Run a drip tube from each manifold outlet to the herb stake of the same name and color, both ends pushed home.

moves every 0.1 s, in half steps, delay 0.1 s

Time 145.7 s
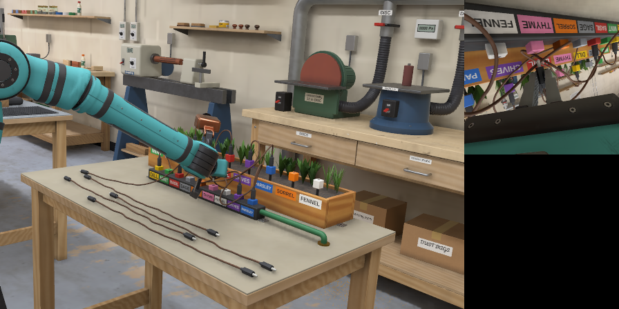C513 R493608647515538591401500517013

R498514498
R498512500
R498506502
R500500504
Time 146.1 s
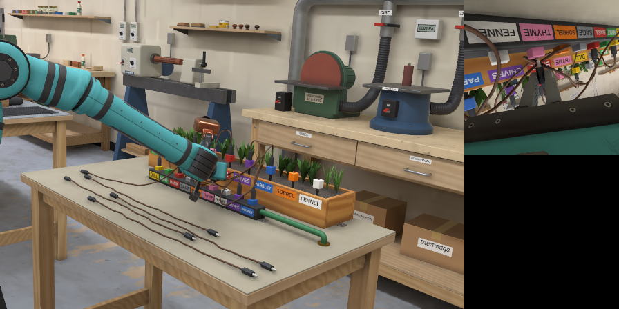C513 R492610646515538591401500517013

R500498506
R500498506
hold
hold
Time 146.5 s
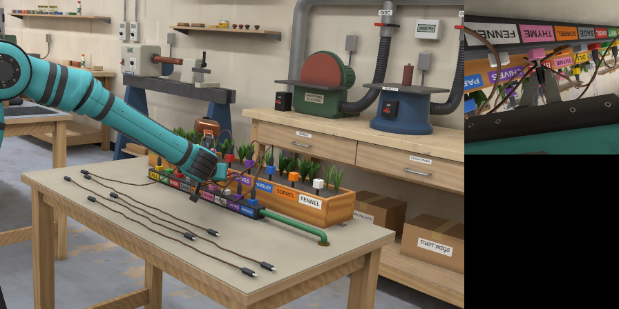C513 R493610647515538591401500517013

R498496502
hold
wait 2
R498498500
R498498500502502500500
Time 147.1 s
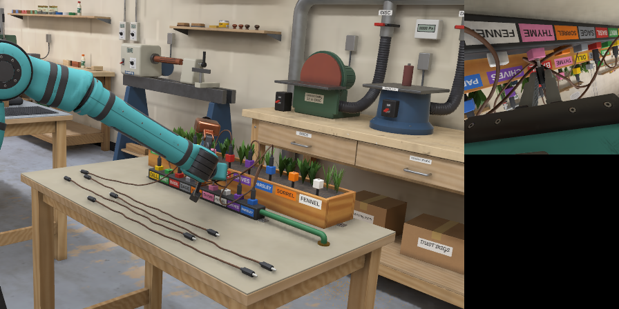C513 R493610647515538591401500517013

hold
R498500500
R498506500500500500500
R498514500
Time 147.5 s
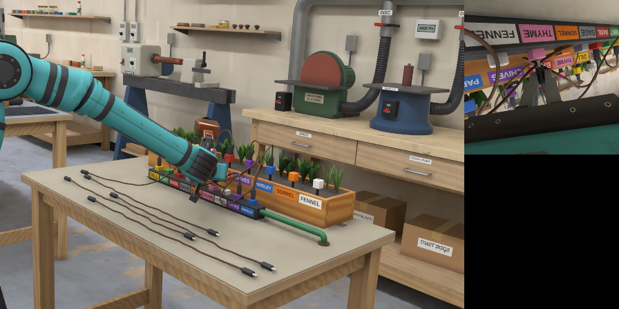C513 R493610647516537591402500518013

R498518498
R496522500
R496522500
R496524500
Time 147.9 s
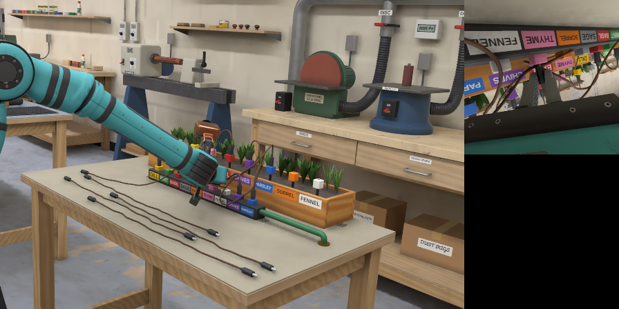C513 R493612647516536592402500518012

R496524500
R496520502
R496512502
R496506502
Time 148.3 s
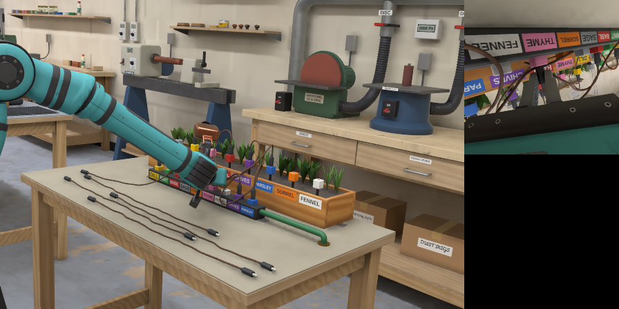C513 R493613647517535592402500518012

R496500502
R496496502
hold
hold
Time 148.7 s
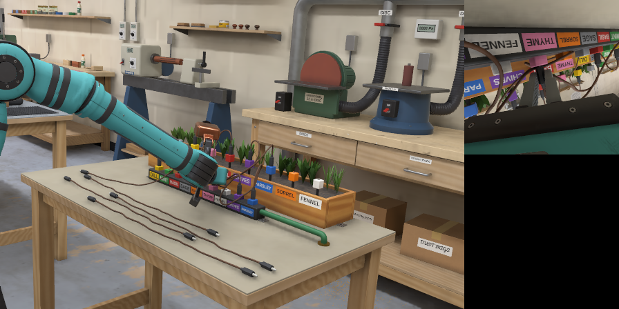C513 R493613647516537591402500518012

hold
R496504500
R496512500
R496522500
R496530500
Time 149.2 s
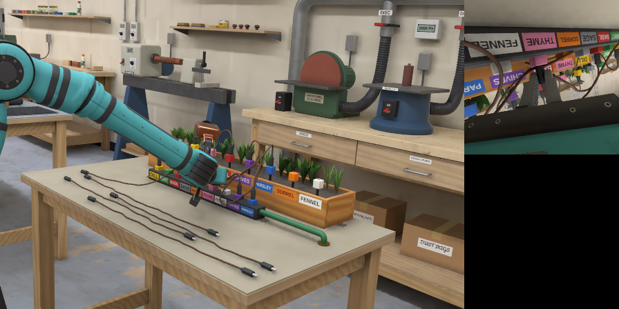C513 R493613647517537592402500518012

hold
R496524502
R496514502
R496502502
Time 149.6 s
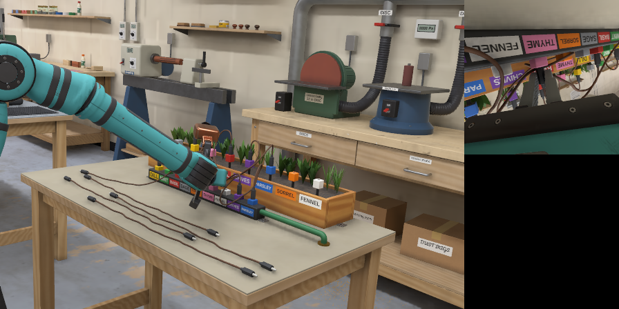C513 R493613647517535592402500518013

R496496502
R496492502
hold
hold
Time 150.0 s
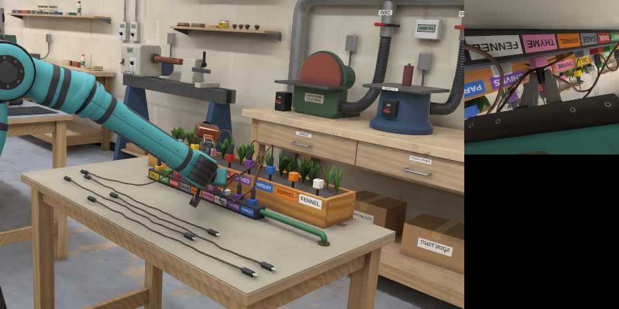C513 R493613647516537591402500518013

hold
R496496498500500500500
hold
hold
hold
R498496500500500500500
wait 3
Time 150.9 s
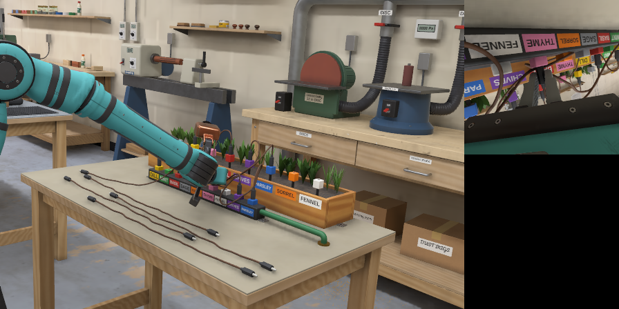C513 R493613647516538591402500518013

R498496500500500500511
hold
hold
hold
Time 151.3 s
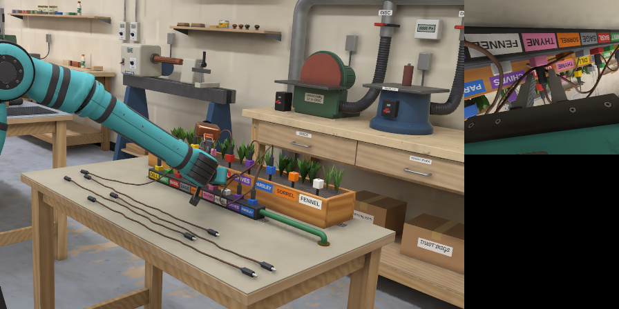C513 R493613647516538591402500518024

R496496494
R492486478
R485472458
R477446442500502504500
R469422440496506508500
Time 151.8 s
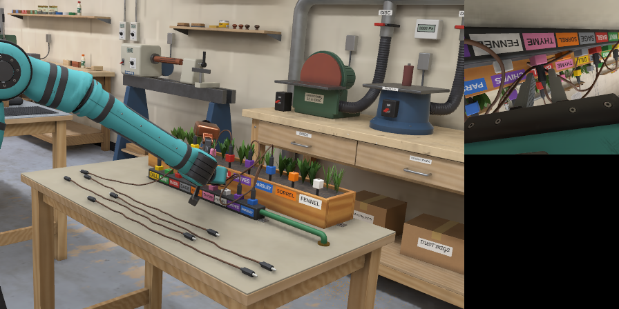C513 R492612645516538591402500518024

R462402462492514518500
R454394489488522524505
R444404517486530530500
R434420531486532532500
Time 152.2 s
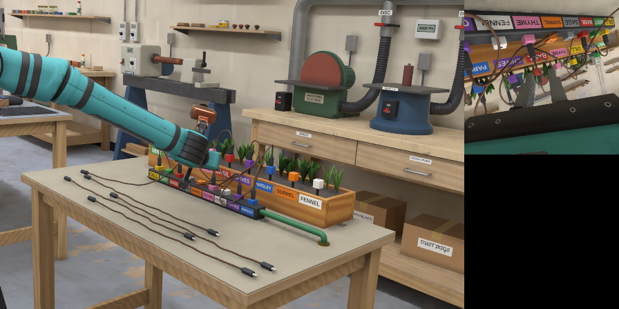C513 R487598637518542589403492524024

R425442543486534532500
R419456547486532534500
R415470549486532534500
R411476551486532534500
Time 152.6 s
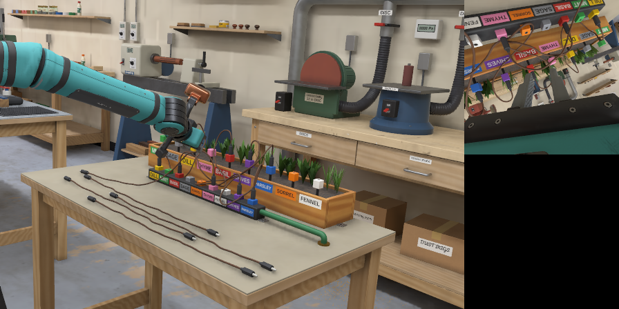C513 R476587644525554580412478542029

R411484551486534534500
R409490551484534534500
R411494551484532534500
R411496551484532534500
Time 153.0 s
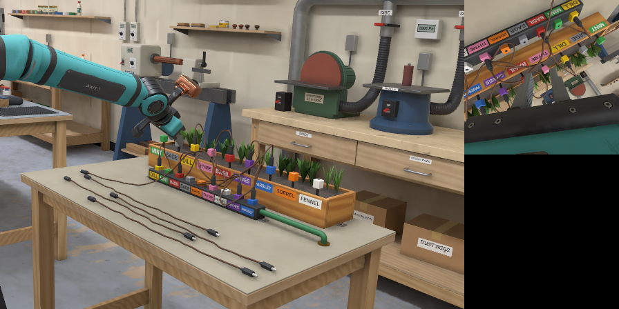C513 R461585652527565571427466560029

R411498551486532534500
R411498551486534534500
R411498551486532534500
R411500553484532534500
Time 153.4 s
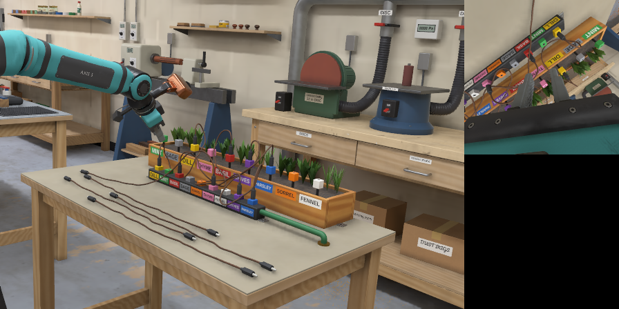C513 R446584661526576560447459574029

R409498553484532534500
R409498551484532534500
R411500551486532534500
R411498551486532536500
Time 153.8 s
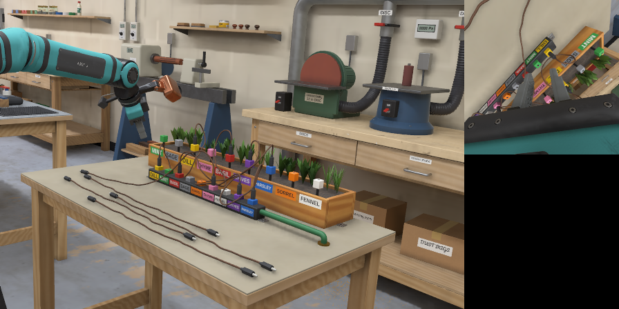C513 R432585670520585548470458586029

R411498551486532536500
R411498551484532536500
R411500551484532534500
R411502551484530534500
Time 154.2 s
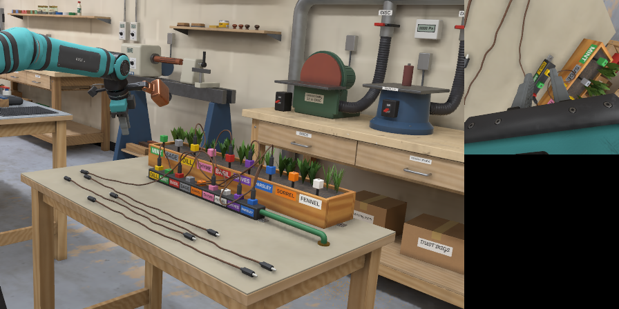C513 R417585679510592538496462592029

R411506551486530534500
R413508551486532534500
R413514551486532534500
R415520549486532536500
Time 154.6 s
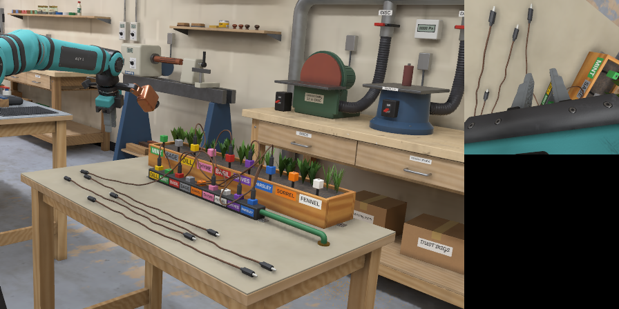C513 R402586688498595530519471594029

R417534547486530536500
R424546541486530536500
R438572533486530534500
R454592525486530532500
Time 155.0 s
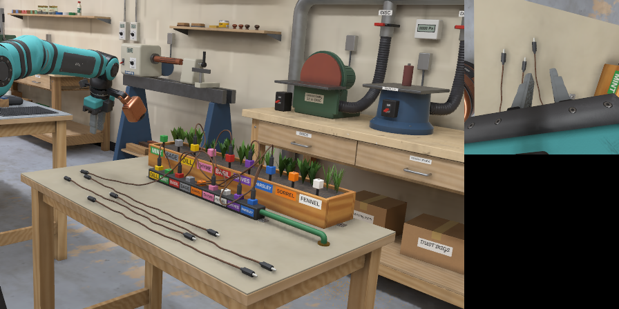C513 R388591696484596524541485590029

R470608516488524526500
R480612510492516518500
R488600504496508510500
R494578500
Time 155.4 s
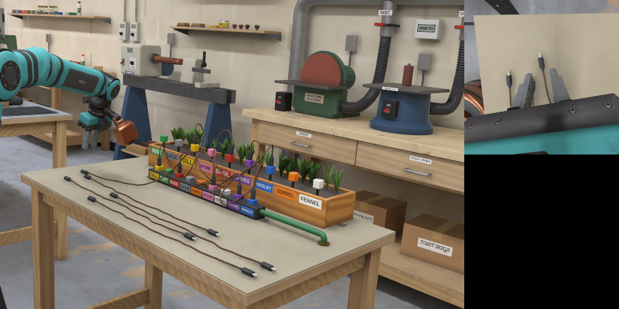C513 R382608700472594520555499583029

R498548498
hold
hold
hold
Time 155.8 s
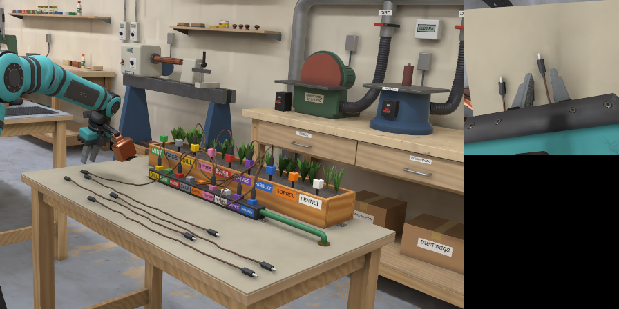C513 R381619701471593520556500583029

hold
hold
R502496496
R504496496
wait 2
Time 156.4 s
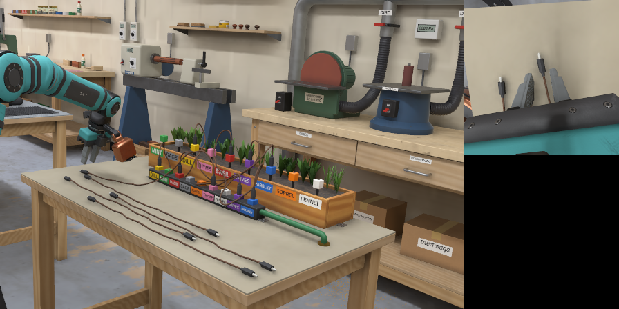C513 R381619700471593520556500583029

hold
R492512502
R484530508
R482546510
R486548506
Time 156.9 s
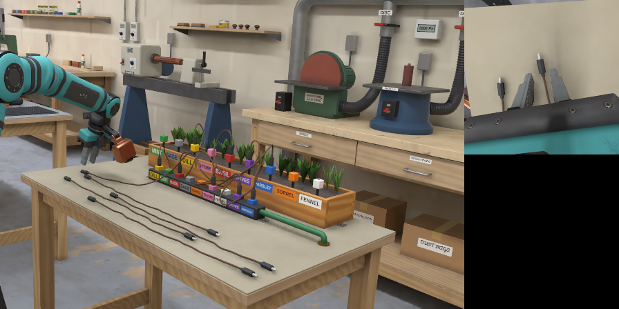C513 R380621701471593520556500583029

R492540502
R496530498
hold
R500506498
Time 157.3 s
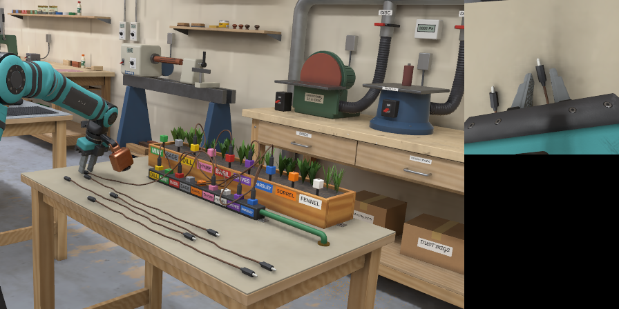C513 R379628702471593520556500583029

hold
R500498498500500500471
hold
hold
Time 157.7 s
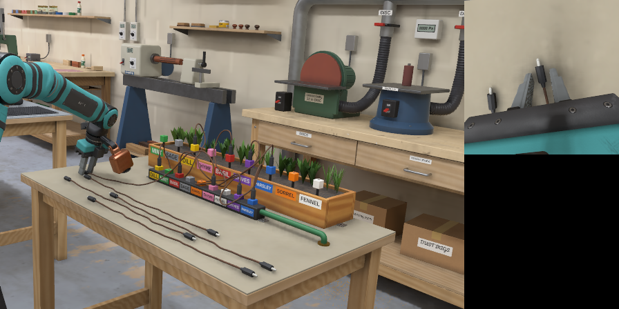C513 R379629702471593520556500583025

hold
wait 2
R502476498
R502452498
R508416496500498496500
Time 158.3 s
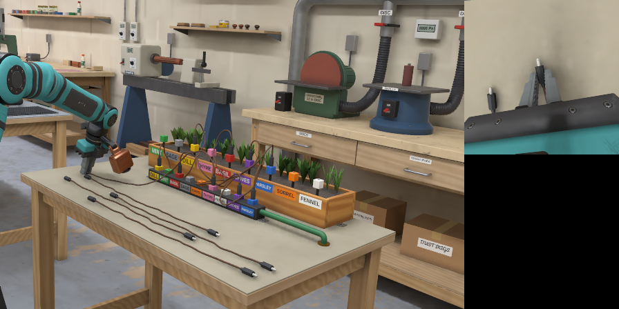C513 R379629702471594520556500583013

R512392496500494490500
R520378496498488478500
R528374494498484466500
R536376494498480460500
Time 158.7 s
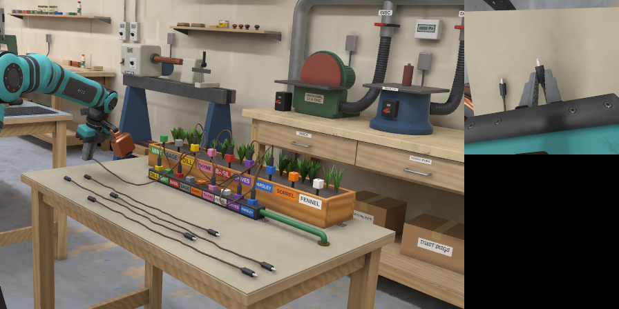C513 R380614702475595519554498584012

R546382491497478456500
R562396489497478456500
R576410489495478454500
R590424485495478454500
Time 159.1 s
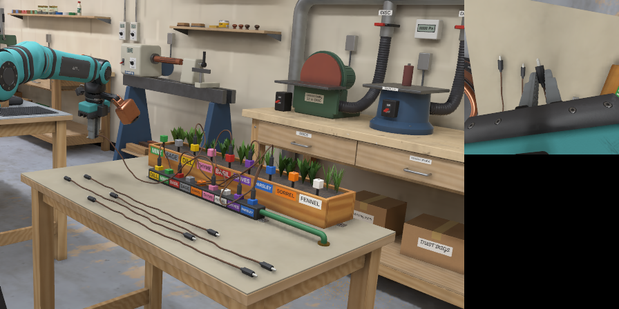C513 R387595701496599515541488590012

R602436485495478454500
R610448483497478454500
R614458483497478454500
R618466483497478454500
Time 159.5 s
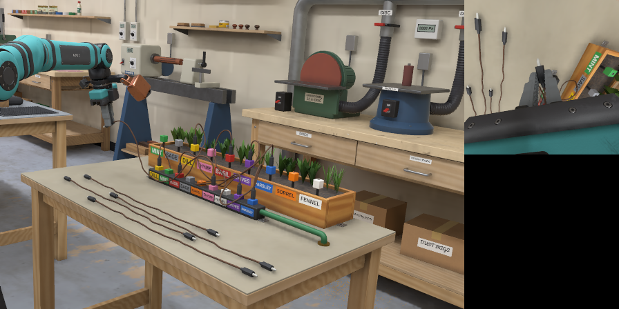C513 R403584699519597514525482595012

R618472483497478454500
R620478483497476454500
R620480481497476454500
R622482481495478452500
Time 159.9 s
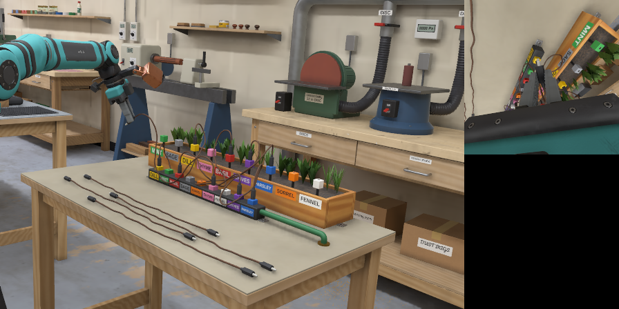C513 R422579697542589516508479597012

R620482481497478452500
R620484483497478452500
R620484481497476454500
R620486481497476454500
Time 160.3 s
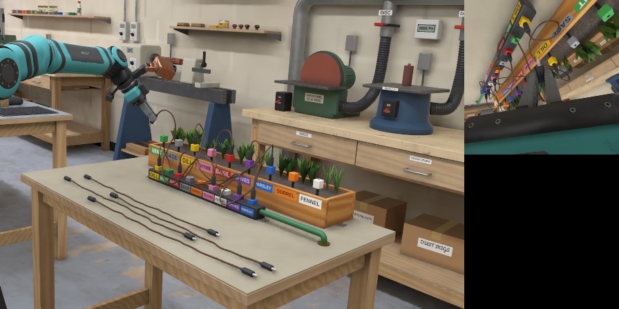C513 R442576694562576521490482598012

R622488481495476454500
R622492483497478454500
R620502483497478454500
R612526485497478456500
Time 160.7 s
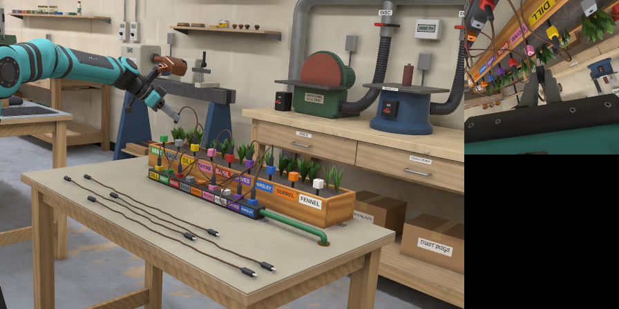C513 R462574691576559528473489596012

R604552489498480460500
R594570501498484472500
R584572515498490482500
R568556519
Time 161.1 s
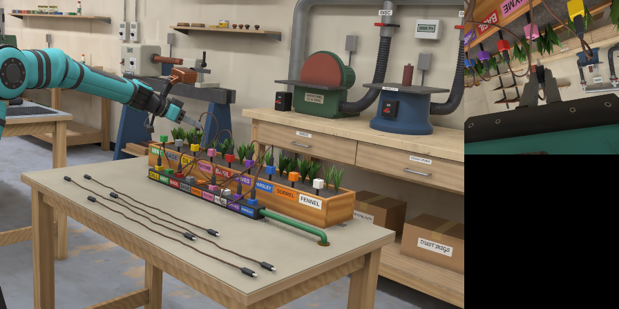C513 R480580690584541536461498592012

R552536519
R530518512
hold
R504500500
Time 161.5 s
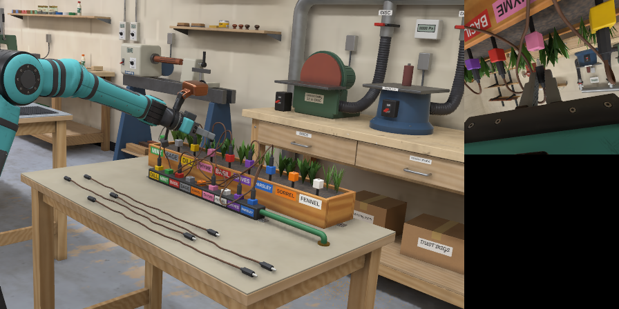C513 R490588693584538538459500591012

R500498498
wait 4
R498498498
hold
hold
R498502498502500500500
R498508498
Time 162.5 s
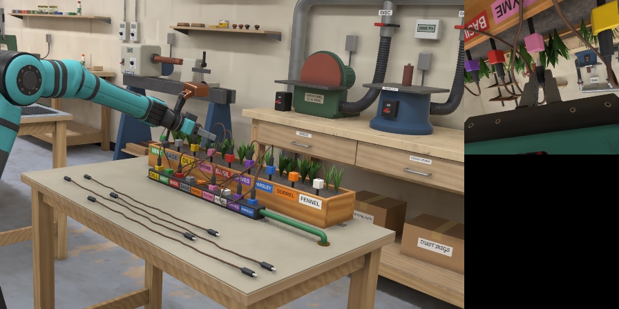C513 R490589694584538538459500591012

R498512498
R498514498
R498516498
R500518498
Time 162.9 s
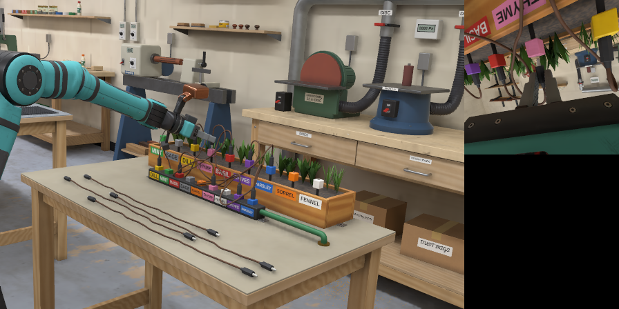C513 R490591694584538538459500591012

R500520498
R498524498
R498528498
R498530498
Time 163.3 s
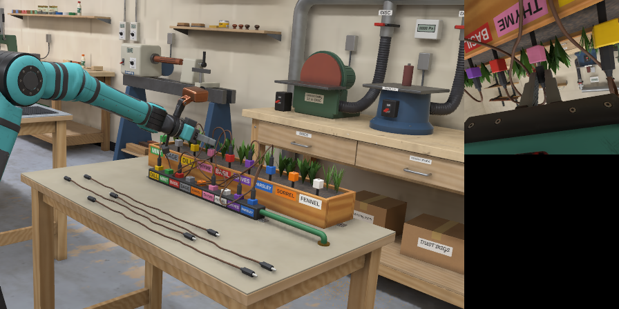C513 R490593694585537538459499591012

R500530498
R500522498
R500512498
R500502498
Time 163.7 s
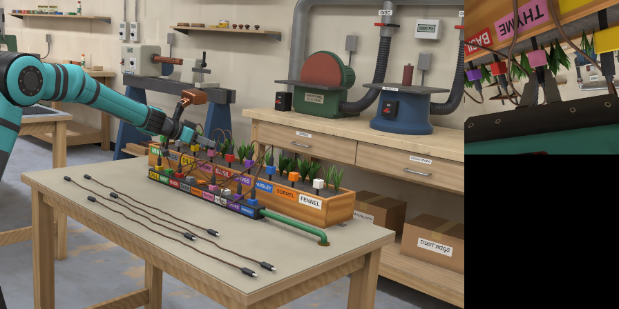C513 R490595694585535539459500591012

R500498498
R500494498
R498492498
hold
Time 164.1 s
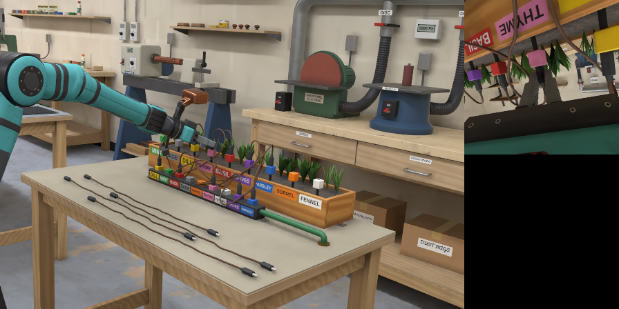C513 R490595694585537538459500591012

hold
R498496498
hold
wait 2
R498496498500500500511
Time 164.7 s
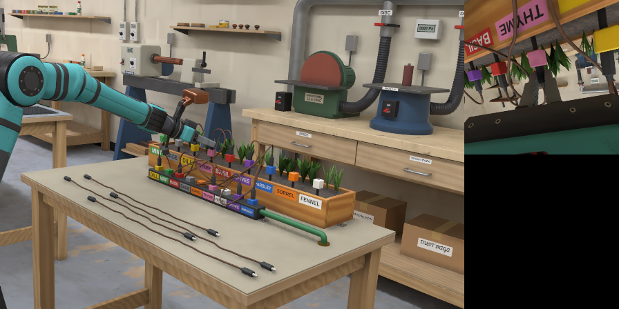C513 R490595694584538538459500591012

hold
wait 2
R500498496
R484490490
R466478480
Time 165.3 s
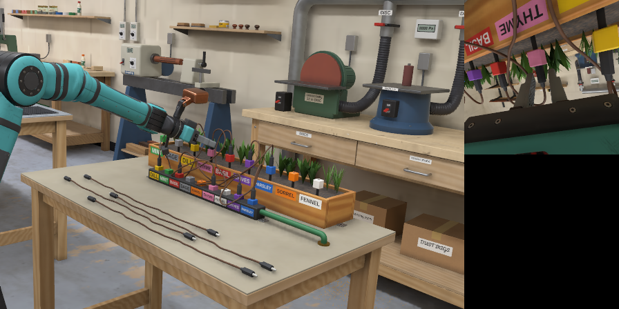C513 R490595694584538538459500591023

R444454469496496500500
R433434457490492502500
R447416449480484504500
R469410444472476506505
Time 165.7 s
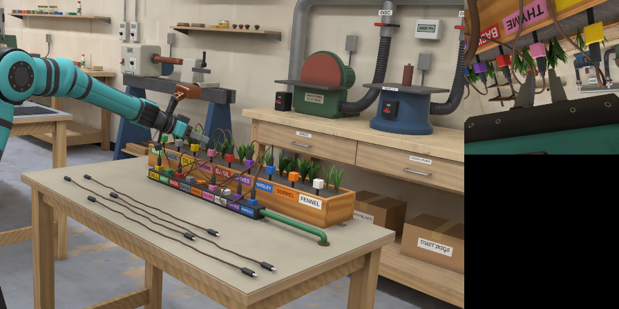C513 R482589690584539539458502591023

R493420436466470506500
R505438426464468506500
R509464414462466506500
R511484406462466508500
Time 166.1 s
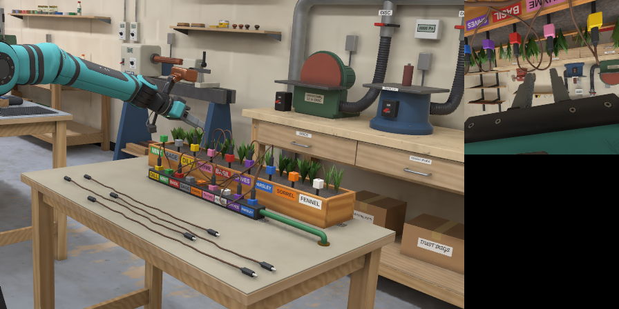C513 R479576680576549543445515582028

R511498404462466508500
R513506404462468508500
R511508404462468506500
R511510404462468506500
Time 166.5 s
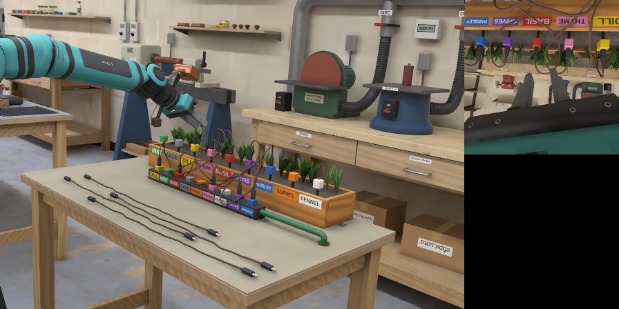C513 R481575664566561544430529565028

R511510404462466506500
R511512404462468508500
R511512404462468508500
R511512404462468508500
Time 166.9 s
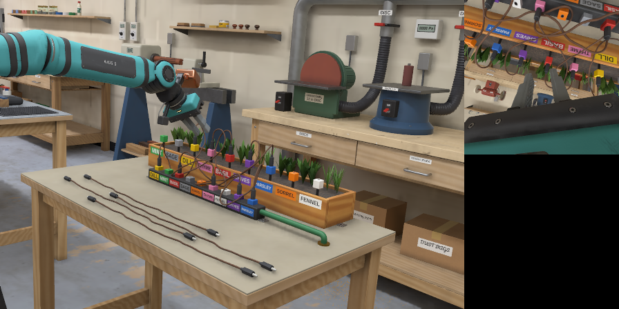C513 R483577649555573541418538544028

R511514404462468508500
R511512404462468506500
R509512404462468506500
R511512404460468506500
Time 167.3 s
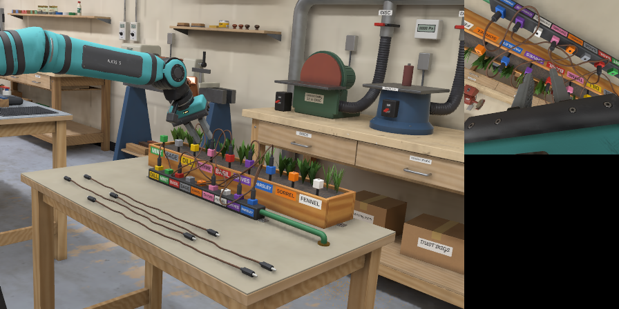C513 R485580633545583533411541519028

R511514404460468508500
R511514406460468508500
R511516404462468508500
R511516404462468508500
